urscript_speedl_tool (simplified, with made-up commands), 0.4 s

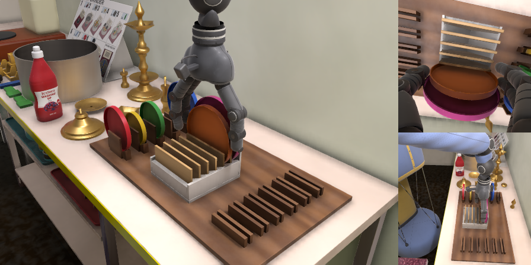R 17 356 679, -1 100 0, -73 0 69, 128, tips 0 -78 177, 15 67 179, -15 77 178. Camera 471, 0 47 88, 100 0 0

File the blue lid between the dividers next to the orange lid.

speedl(in_tool([-0.001, -0.001, -0.019, 0.00, 0.00, 0.00]), a=5)
rq_move(22)
set_thumb([0.000, -0.005, 0.000])
set_index([0.000, 0.026, -0.002])
set_middle([0.000, 0.004, 0.001])
